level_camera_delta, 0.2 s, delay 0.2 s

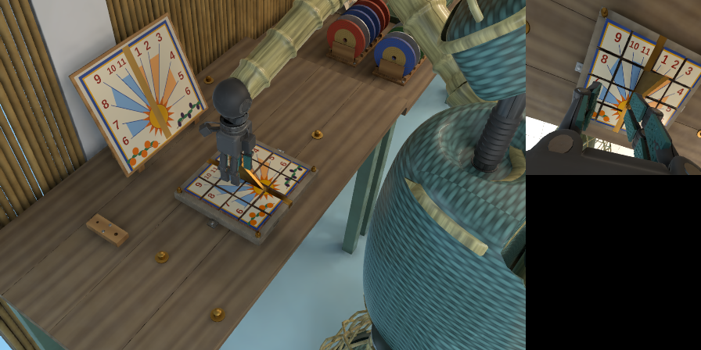R -64 965 895, 0 100 1, 48 -1 88, 50. Base. Camera 1095, 0 74 67, 100 0 0

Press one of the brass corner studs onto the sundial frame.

R490500405499483500506 B500500500
